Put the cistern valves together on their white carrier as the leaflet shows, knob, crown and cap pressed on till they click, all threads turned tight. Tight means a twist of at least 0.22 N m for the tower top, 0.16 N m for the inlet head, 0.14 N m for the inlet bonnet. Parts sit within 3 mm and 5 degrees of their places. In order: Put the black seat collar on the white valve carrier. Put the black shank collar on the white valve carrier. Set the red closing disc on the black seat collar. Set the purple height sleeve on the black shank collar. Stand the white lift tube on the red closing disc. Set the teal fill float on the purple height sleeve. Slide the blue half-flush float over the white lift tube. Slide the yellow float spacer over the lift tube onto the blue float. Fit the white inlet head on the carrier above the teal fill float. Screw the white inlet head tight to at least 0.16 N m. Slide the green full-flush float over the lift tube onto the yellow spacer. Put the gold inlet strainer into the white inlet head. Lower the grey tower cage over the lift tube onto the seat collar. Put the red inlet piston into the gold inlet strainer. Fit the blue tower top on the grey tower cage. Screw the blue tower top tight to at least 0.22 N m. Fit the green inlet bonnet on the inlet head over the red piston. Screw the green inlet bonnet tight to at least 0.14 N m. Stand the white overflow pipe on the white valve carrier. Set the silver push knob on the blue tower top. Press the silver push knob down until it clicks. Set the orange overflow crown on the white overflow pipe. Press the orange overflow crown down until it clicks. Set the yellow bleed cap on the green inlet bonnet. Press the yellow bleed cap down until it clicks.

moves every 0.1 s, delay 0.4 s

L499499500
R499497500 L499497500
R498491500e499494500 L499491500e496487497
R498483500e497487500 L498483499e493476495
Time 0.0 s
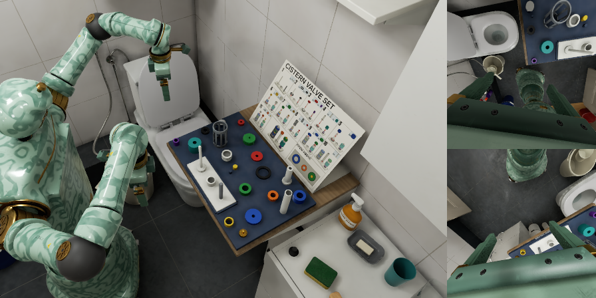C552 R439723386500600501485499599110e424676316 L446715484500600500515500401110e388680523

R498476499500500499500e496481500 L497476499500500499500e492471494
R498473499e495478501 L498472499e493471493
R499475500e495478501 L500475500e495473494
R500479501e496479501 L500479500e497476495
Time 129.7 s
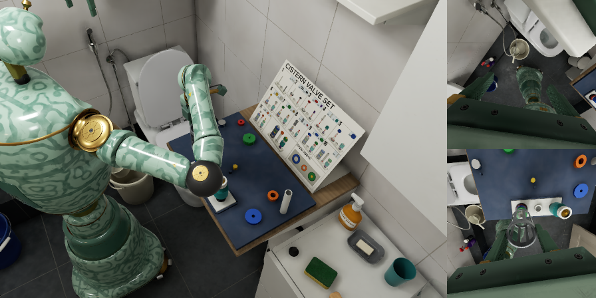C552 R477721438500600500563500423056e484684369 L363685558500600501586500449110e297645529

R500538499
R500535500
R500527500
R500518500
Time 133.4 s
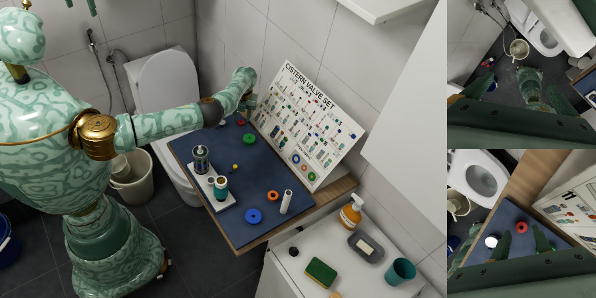C552 R517770496501600499598499482043e484695435 L363685558500600501586500449110e297645529

R500512500
R500511500
R500508500
R500504499
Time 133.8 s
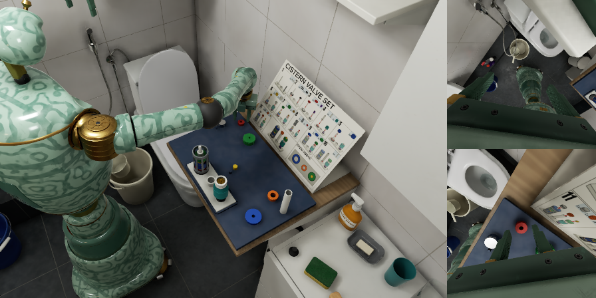C552 R517770495501600499598499482043e484695435 L363685558500600501586500449110e297645529

R500501499
hold
R500499500501500500479
hold
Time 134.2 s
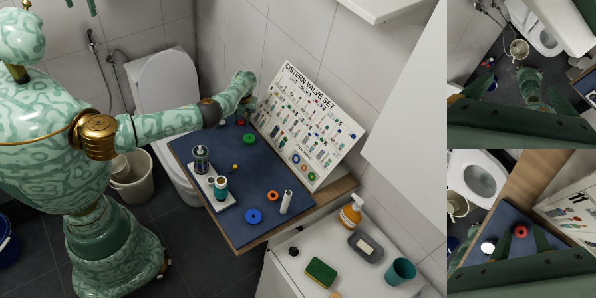C552 R517775496501600499598499482043e483698436 L363685558500600501586500449110e297645529

hold
R500500499500500500493
R500498499
R500492499
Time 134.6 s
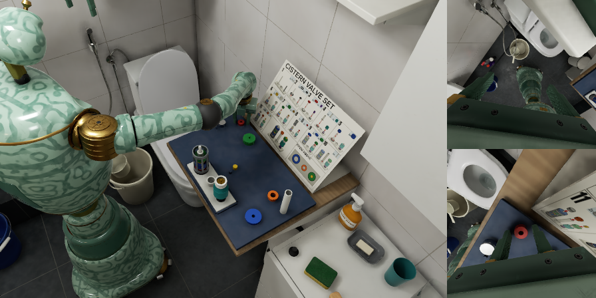C552 R517775496501600500598499482034e483698436 L363685558500600501586500449110e297645529

R499485499
R497482492500496500500
R496480481500492500500
R493478468500489500500
R491477458499486500500
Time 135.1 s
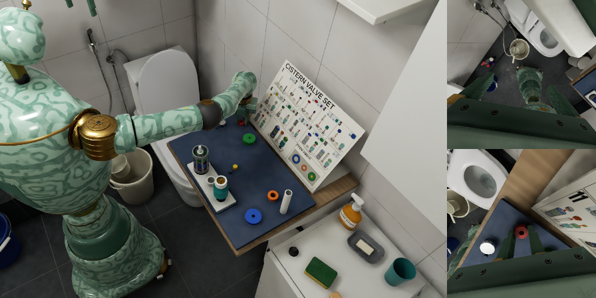C552 R517774495501600500598499482026e484697435 L363685558500600501586500449110e297645529

R489478453499484501500
R489479451499484501500
R489480450499484501500
R489481449499484501500
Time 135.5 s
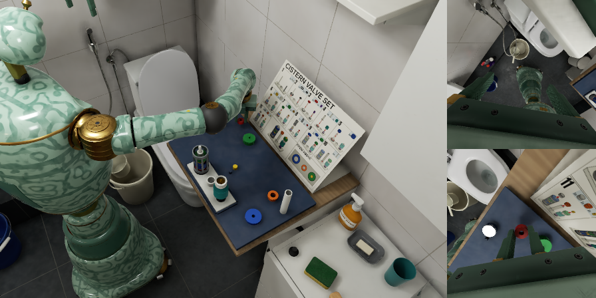C552 R516766489502600501600498492026e489691424 L363685558500600501586500449110e297645529

R488481449500483501500
R488482450500483501500
R489483449499484500500
R489484449499484500500
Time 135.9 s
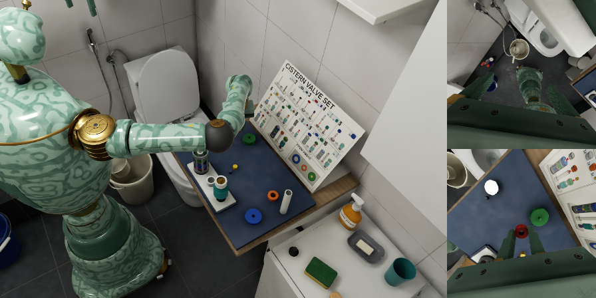C552 R511757469501600500599498515026e492686402 L363685558500600501586500449110e297645529

R489485449499484501500
R489485449499484501500
R489486449499483501500
R488486448499483500500e470512458
